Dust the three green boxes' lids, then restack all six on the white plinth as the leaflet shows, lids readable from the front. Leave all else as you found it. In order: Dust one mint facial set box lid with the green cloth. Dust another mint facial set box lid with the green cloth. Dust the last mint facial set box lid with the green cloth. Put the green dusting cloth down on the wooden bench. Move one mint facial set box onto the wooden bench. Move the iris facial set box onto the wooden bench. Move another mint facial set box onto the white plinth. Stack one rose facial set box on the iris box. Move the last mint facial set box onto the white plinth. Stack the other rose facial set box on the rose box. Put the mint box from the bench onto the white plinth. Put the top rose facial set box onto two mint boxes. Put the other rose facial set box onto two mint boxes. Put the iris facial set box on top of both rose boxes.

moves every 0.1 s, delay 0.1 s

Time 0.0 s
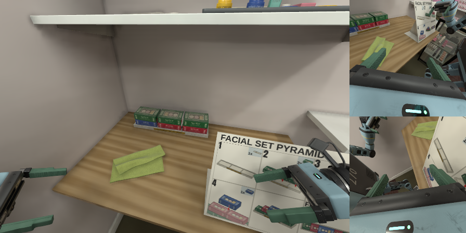C535 R552586291414550509531536588110e619613234 L428588292586536536538503407110e385613209 E495535

hold
R497486501501499499500 L506488500
R493464503504498498500 L515470499
R490450504506498498500 L520459499
R488446503506497498500 L521456499
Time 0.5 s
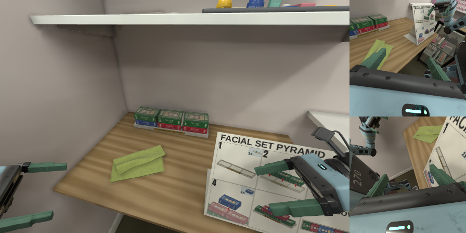C535 R550576292415551510530532590110e622609241 L433580291586536536538503407110e383611212 E495535

R488448503505497498500e513460547 L519461499
R489448503505497499500 L515468499
R491449501506497499500 L510478499
R494450497506497498500 L506488500
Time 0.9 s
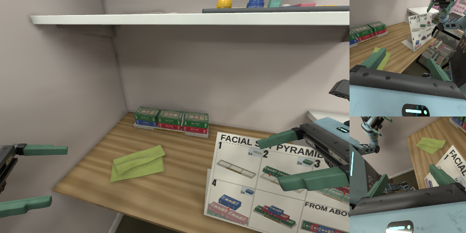C535 R545554292416553510527524593110e628591261 L440564291586536536538503407110e376603222 E495535

R498452490507497498500 L503495500
R504456482508496498500
R510460474509496497500
R515463467510495497500e505468505
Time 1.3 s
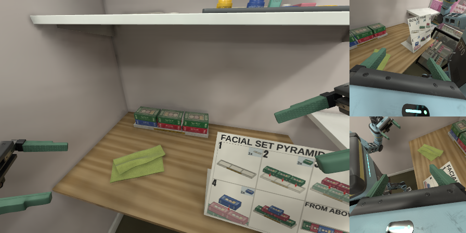C535 R546534287418555512522513597110e630572272 L441562291586535536538503407110e375601224 E495535

R516469468509495497500e505474502
R513477475506496498500e504479500
R508486484504498499500e502485499
R503494493
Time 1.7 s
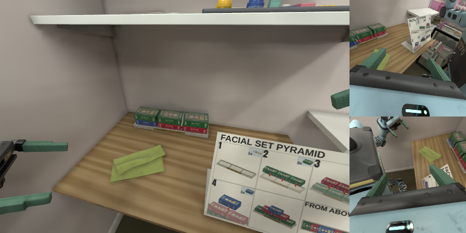C535 R552522274419557514517501598110e632560273 L441562291586535536538503407110e375601224 E495535

hold
L500500500
hold
hold
hold
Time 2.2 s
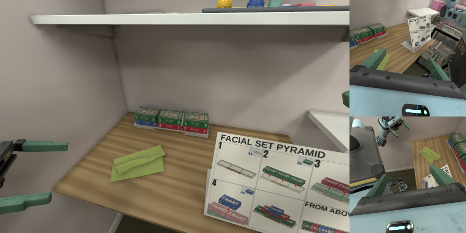C535 R552521273419557514517500599110e632558273 L441562291586535536538503407110e375601224 E495535

B506497493
B516492482
B527487469
B538481458
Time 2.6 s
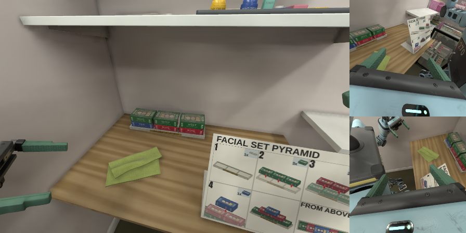C535 R552521273419557514517500599110e632558274 L441562291586535536538504407110e375601223 E495535

B546476448
B552473441
B555471436
B557470435
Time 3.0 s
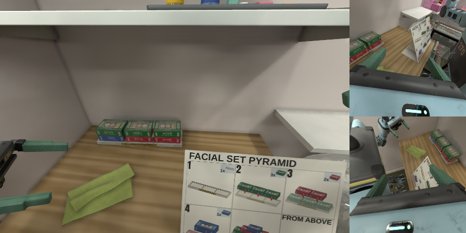C535 R552521273419557514517500599110e630558273 L441562291586535536538503407110e374601218 E495535

B555470437
B552472439
B546475446
B539480455
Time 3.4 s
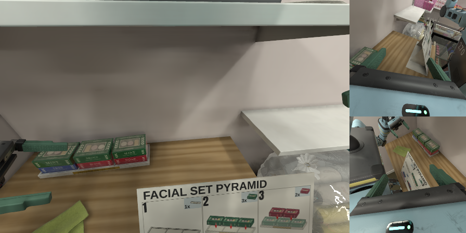C535 R552521273419557514517500599110e630558272 L441562291586536536538503407110e373601218 E495535

B530485465
B520490477
B509496490
hold
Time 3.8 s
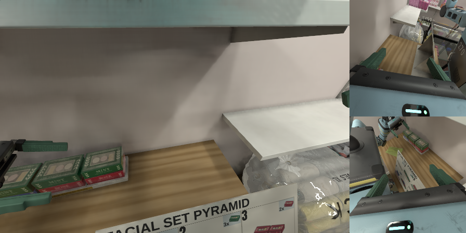C535 R552521273419557514517500599110e631558272 L441562291586536536538503407110e374601222 E495535

hold
hold
hold
hold
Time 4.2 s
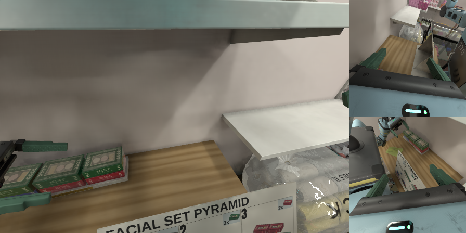C535 R552521273419557514517500599110e632558273 L441562291586535536538503407110e375601225 E495535

hold
hold
E501500
E514501
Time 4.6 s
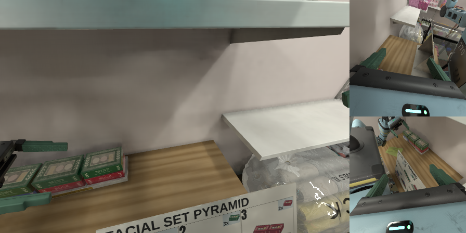C535 R552521273419557514517500599110e632558273 L441562291586535536538503407110e375601224 E495535

E539502
E573503
E605505
E629506
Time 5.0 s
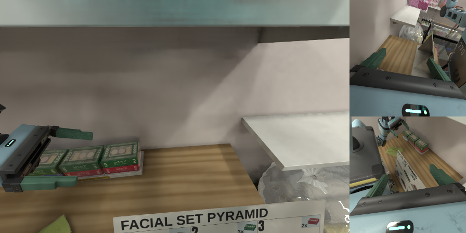C535 R560521263423557529535500594110e638558248 L454562301592535519520503402110e377601248 E506535

E643507
E644507
E632506
E608505
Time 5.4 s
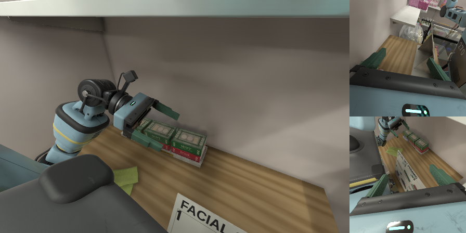C537 R570520224453557567582500557110e626557167 L504561315586535464461503408110e410600315 E540537

E575503
hold
hold
hold
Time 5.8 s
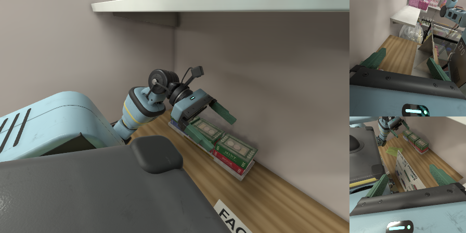C538 R565520202477557579596500529110e600557131 L532561310571535439434503425110e443600340 E559538

hold
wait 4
L501500499
L502500498501500501500
L503499498502501501500e499490508
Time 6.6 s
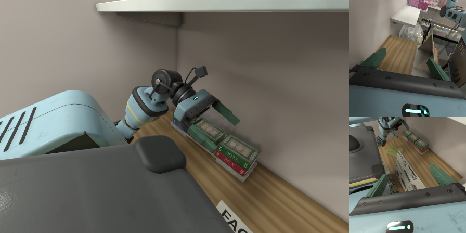C538 R565520202477557579596500528110e599557130 L533561309570536438433503426110e444600340 E559538

L505499497503501502500e498484511
L506500496503501503500e498481512
L507500496504500503500e498478513
L507501497505500504500e496475515
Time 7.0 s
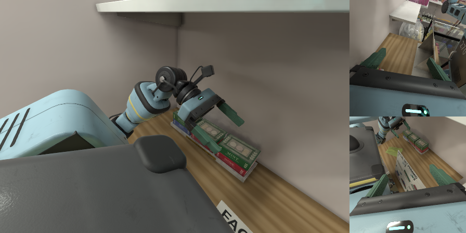C538 R565520202477557579596500528110e599557130 L535561308568541439432504427110e443594345 E559538

L506502498505499504500e495471515
L506504501505498505500e492467514
L506506503505497506500e490464513
L505507507505496506500e487460511
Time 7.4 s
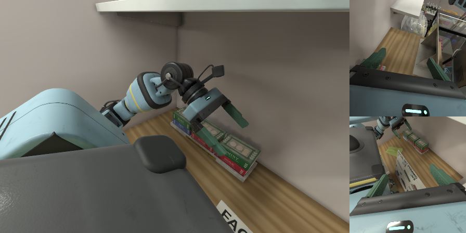C538 R565520202477557579596500528110e599557130 L538562308566550444433505426110e441581351 E559538

L503510512506494506500e483459508
L501510518506491506500e480458505
L498510522505489506500e476458501
L495510528504488505500e473460496
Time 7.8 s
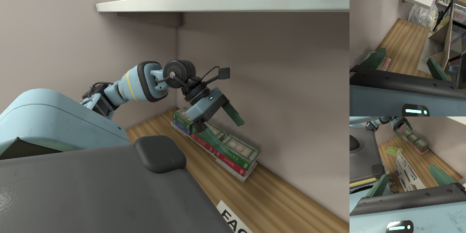C538 R565520202477557579596500528110e599557130 L539566314566561455441505419110e434563354 E559538

L492508533504486505500e471461492
L488508537503484504500e470462488
L484507540502483503500e467467484
L480507542501482502500e467473480
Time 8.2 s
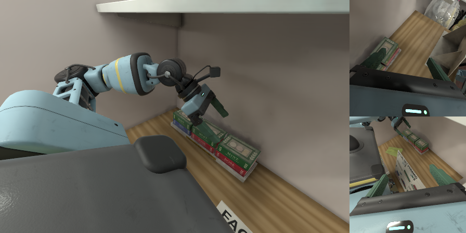C538 R565520202477557579596500528110e599557130 L535570328569567473459505409110e422546351 E559538

L476501544501481500500e464473475
L472505543500481500500e468480474
L471502541500481498500e468486472
L469500538500481497500e470489471
